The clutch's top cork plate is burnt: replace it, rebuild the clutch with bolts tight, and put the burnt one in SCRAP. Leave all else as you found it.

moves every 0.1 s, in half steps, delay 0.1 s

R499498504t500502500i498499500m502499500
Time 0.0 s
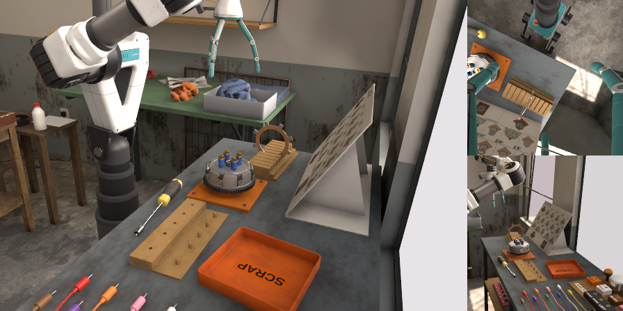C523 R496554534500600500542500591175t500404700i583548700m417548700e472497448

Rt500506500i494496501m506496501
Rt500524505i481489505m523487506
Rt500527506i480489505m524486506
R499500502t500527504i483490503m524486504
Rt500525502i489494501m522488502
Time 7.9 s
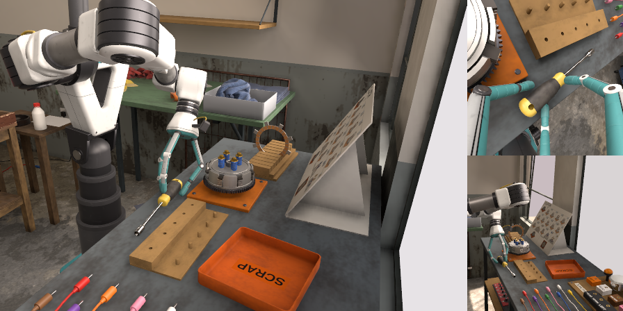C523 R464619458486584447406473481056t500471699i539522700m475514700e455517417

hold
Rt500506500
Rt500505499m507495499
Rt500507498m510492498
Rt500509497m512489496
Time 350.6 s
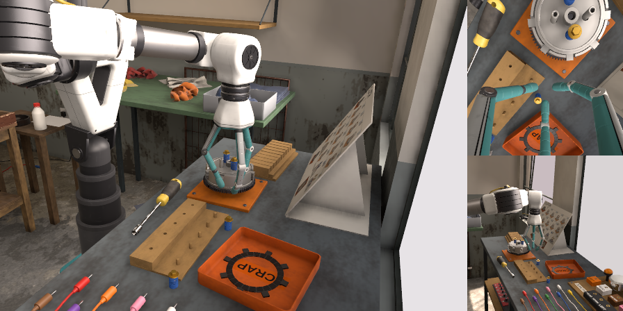C523 R502602435500600501599500490030t500479700i518511700m482511700e423517390

R495536448499386502500
R496530459499410502500
R498524476498442499500
R497522490
R498514499
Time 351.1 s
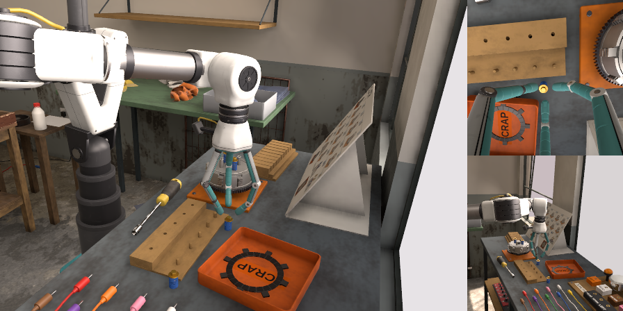C523 R502610425500600500581500559030t500479700i518511700m482511700e419524386

hold
hold
hold
R499506504
R500516503
R500524503
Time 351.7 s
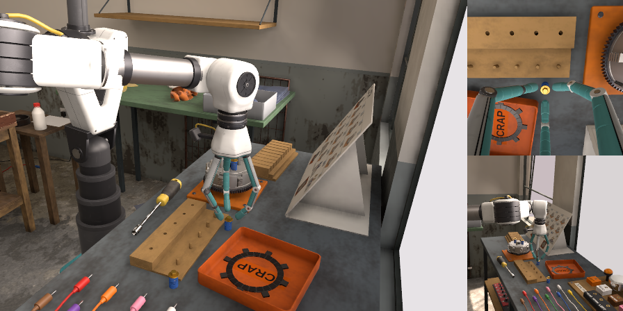C523 R502612424501600500578499563030t500479700i518511700m482511700e419526386

R500526503
R500522503500500500500
R500516503
hold
hold
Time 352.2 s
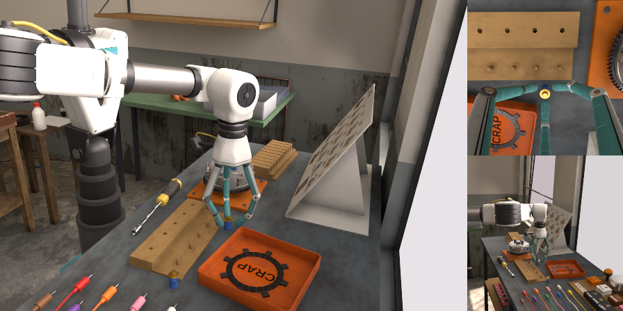C523 R502617424500600500578500563030t500479700i518511700m482511700e420528386

hold
R498498503
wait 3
Rt500503500i497498500m503498500
Rt500509500i492495500m508495500
Rt500503499i497498499m503498499
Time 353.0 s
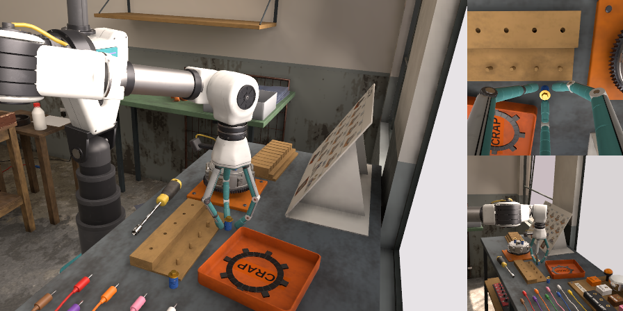C523 R502618424500600500578500563026t500481700i517510700m483510700e420528386

Rt500506498i493496497m507496497
Rt500504500i496498500m504498500
Rt500503501i498499501m502499501
Rt500500499i498499499m502499499
Rt500501498i496497497m505497497
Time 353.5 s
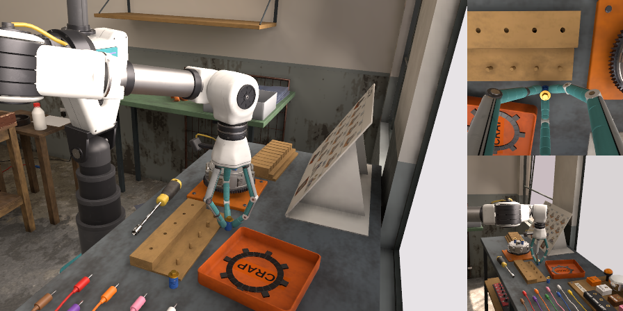C523 R502618424500600500578500563014t500487700i512507700m488507700e420528386

Rt500505498i493496497m507496497
Ri494497499m506497499
hold
R499492502i494496498
R499488502m506496498
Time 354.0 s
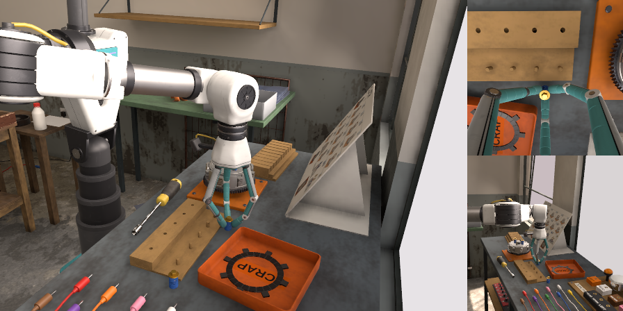C523 R502618424500600500578500563013t500487699i511507699m489506699e420528386

R499474502
R499464504500496500500e498478503
R502458514500478500500e504480505
R502460527499452502500e509484507
R504456544499414502500e515484509
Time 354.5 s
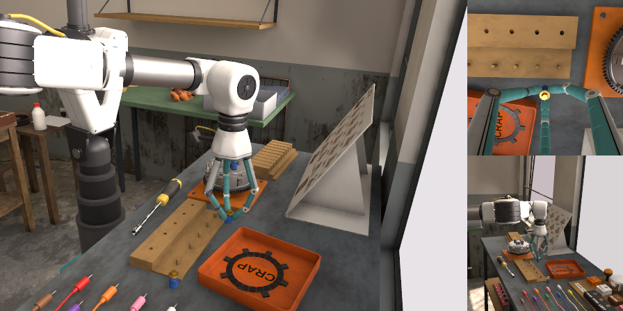C523 R502612425501600500574499567013t500487699i511506699m489506699e419526386

R507446556499384502500e523482513
R507440566500364500500e527478518
R506438570500356500500
R509436570500354500500
R508436572500352500500e530484520
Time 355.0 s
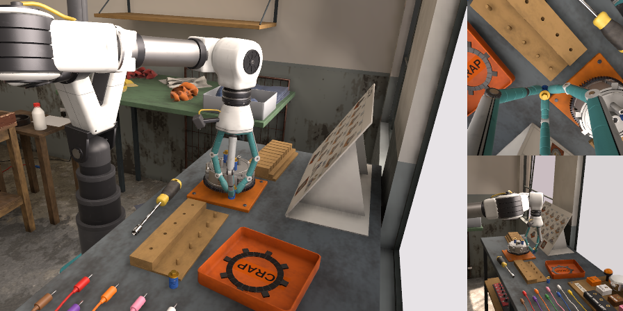C523 R503602436500600500501500600013t500487699i511506699m489506699e424522389

R508436572500352500500e533484523
R508438572500352500500e534486524
R507444573500352500500e538488527
R508450575500352500500
R509462580500352500500
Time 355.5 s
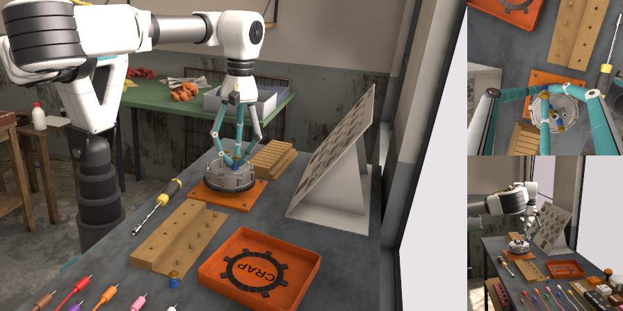C523 R505590450500600500415500553013t500487699i511506699m489506699e431518394

R509474583500352500500t500503500i494497498m507496497e551510532
R510488589500352500500e551512535
R510496589500356500500e550512536
R508508575500376500500
R506516555500402500500
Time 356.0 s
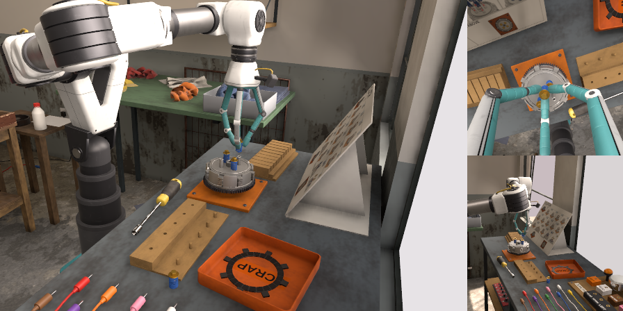C523 R507587466500600500410500456013t500486700i511506699m489506699e441519401

R501528531500438500500
R499530514
R498522506
hold
hold
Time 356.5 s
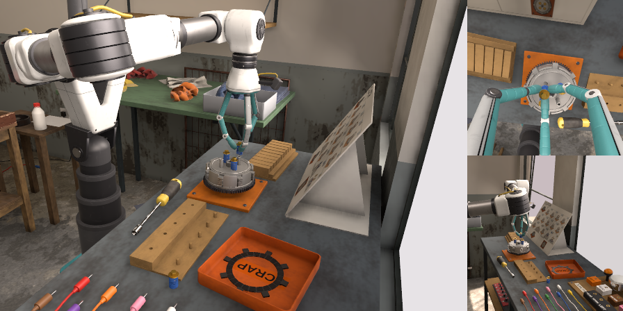C523 R507592471500600500432500427013t500486700i511506699m490506699e446523404

hold
Rt500505498m506497498
hold
R499500502
R499502502
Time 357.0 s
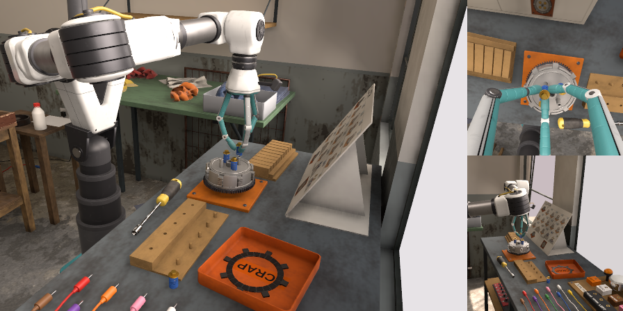C523 R507592472500600500431500427012t500487699i511506699m489506699e446524404

R499504502
R498504503
R498504503
R499504504
R500502503
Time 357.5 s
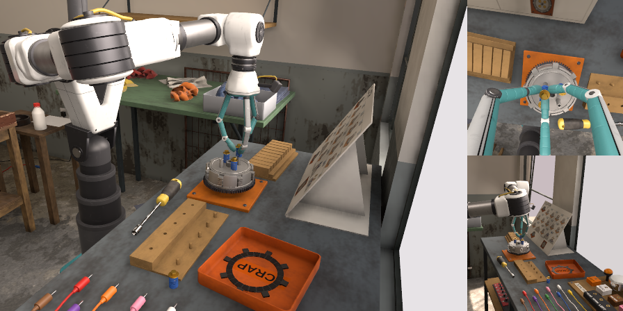C523 R507593471500600500431500427012t500487699i511506699m489506699e445524404

hold
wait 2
Rt500504499i494496498
R499500502
R499504502
R499506502
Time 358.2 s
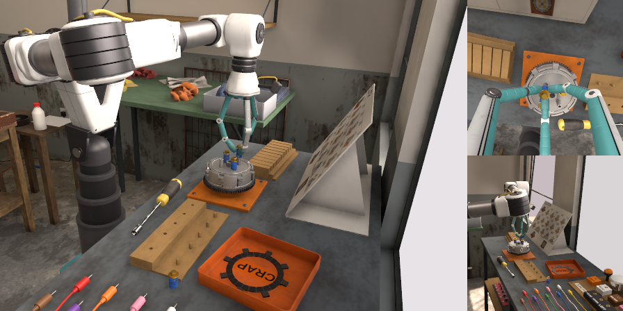C523 R507594471500600500431500427012t500487699i511506699m489506699e446525404

R499508502
R499508502
R499508502
R498508503
R498508503
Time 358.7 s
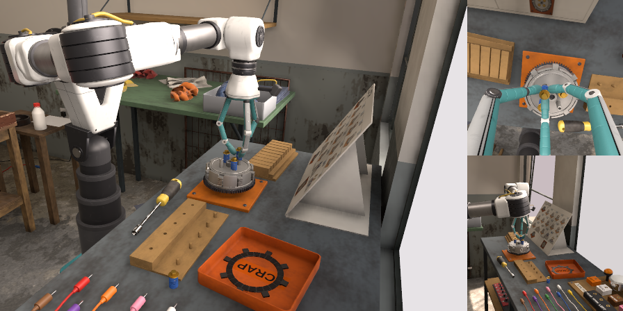C523 R507595471500600500431500427012t500487699i511506699m489506699e446526403

hold
hold
hold
hold
R500496503
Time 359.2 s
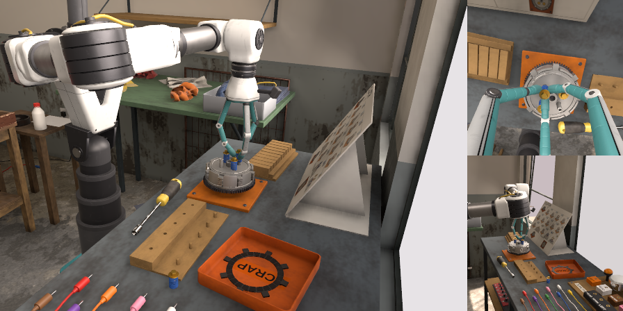C523 R507597471500600500431500427012t500487699i511506699m489506699e446526403

R500494503
hold
hold
R498496503
hold
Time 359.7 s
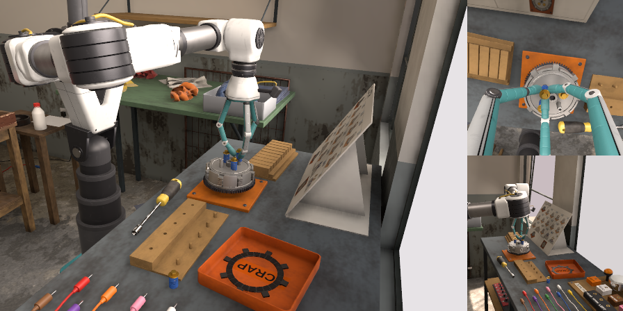C523 R507596471500600500431500427012t500487699i511506699m489506699e446526403

hold
hold
R500496503
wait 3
Rt500503499i495497498m504497498
Rt500501500i498499500m502499500
Rt500499500i501500500m499500500
Rt500499500i501501500m499501500
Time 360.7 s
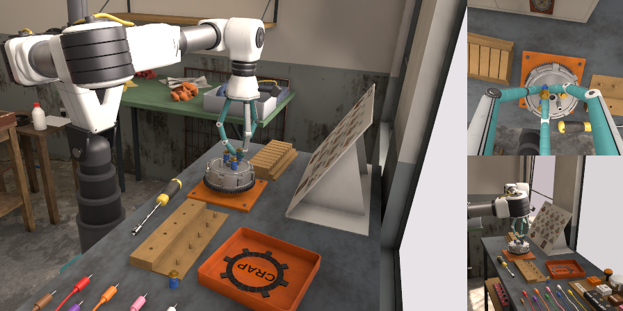C523 R507596471500600500431500427013t500486699i511506699m489506699e446526404

Rt500498500i502501500m499501500
Rt500498500i502501500m498501500
Rt500498500i503502500m497502500
hold
Rt500499500
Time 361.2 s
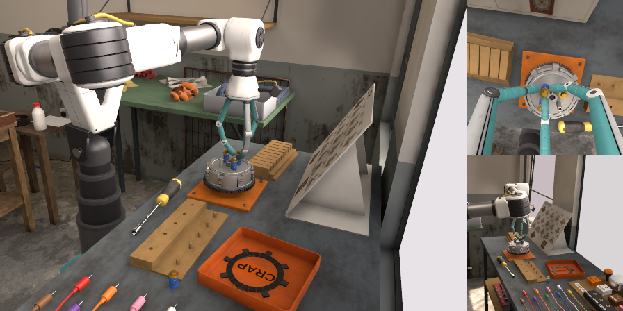C523 R507596471500600500431500427020t500483699i514508700m486508699e446526404

hold
hold
hold
hold
R498496503
R499494504
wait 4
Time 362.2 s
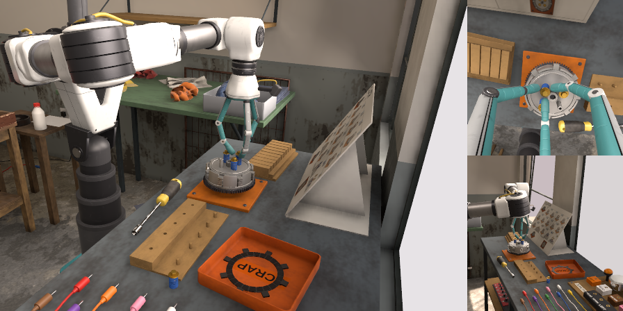C523 R507595471500600500431500427023t500482699i515509700m485509699e446526404

Rt500505500i495497500m504498500
hold
Rt500505500i495497500m504498500
Rt500501500i498499500m501499500
Rt500506498i492495497m507495497
Rt500511496i485492494m514492494
Rt500512495i484491493m515491494
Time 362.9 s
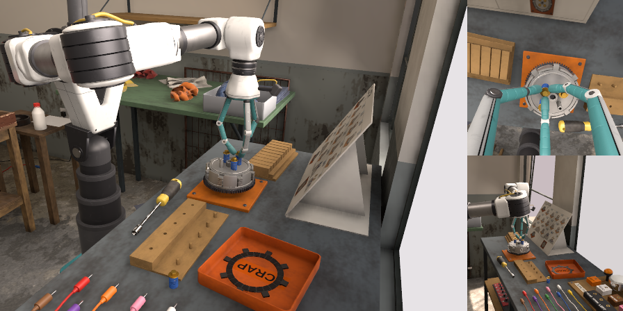C523 R507595471500600500431500427012t500488699i511506700m489506699e446526404

Rt500505498i493496497m507496497
Ri492496497m508496497
Rt500506498i490495496m510495496
R498500503500526500500t500507498i489494496m511494496e497496498
R498500503500574500500t500508497i488493495m512493495
R498500503500620500500t500509497i486493494m514492494e494478501
R498500503500648500500
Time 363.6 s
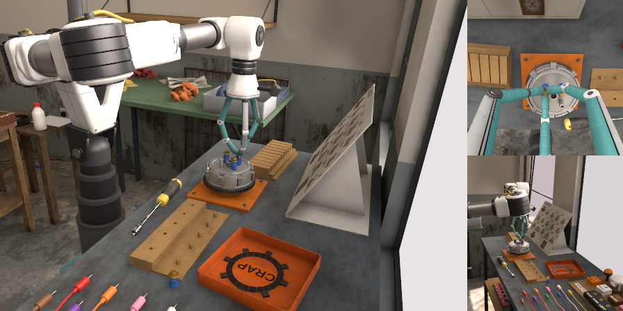C523 R507595471500600500418500443006t500491698i508504698m491505698e446525404

R498500503500658500500
R498500503500660500500e494478501
R499500504500662500500
R499500504500662500500e496474505
R499500504500662500500
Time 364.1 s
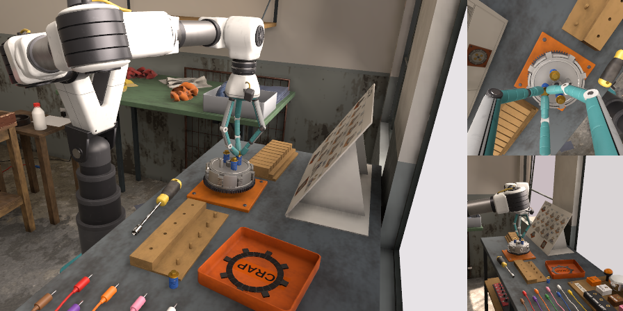C523 R507595471500600500411500546006t500491698i508504698m491505698e445520404

R499500504500662500500e494470505
R499500504500662500500
R500500503500662500500e495468509
R500500503500662500500
R500500503500662500500e496466512
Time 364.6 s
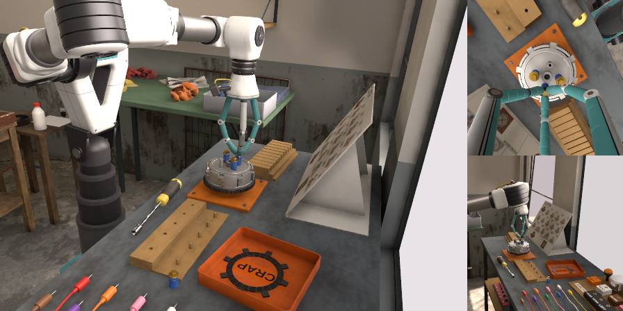C523 R507595471500600500503500600006t500491698i508504698m491505698e444514406

R500500503500662500500
R500500503500662500500
R500500503500662500500e491464511
R500500503500662500500
R500500503498662499500
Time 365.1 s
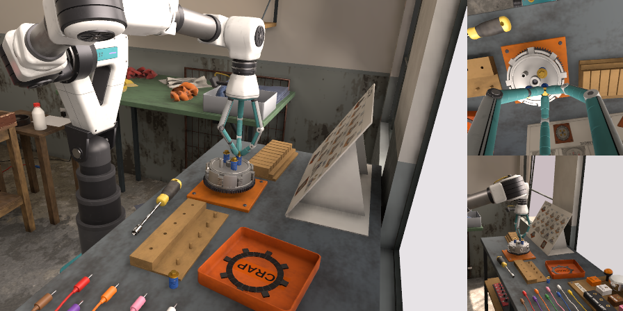C523 R507595472500600500591500541006t500491698i508504698m491505698e443507408

R499502502498662499500e492462517
R499502502500662500500
R499502502500662500500e493458522
R499502502500664500500
R499502502500662500500e492452529
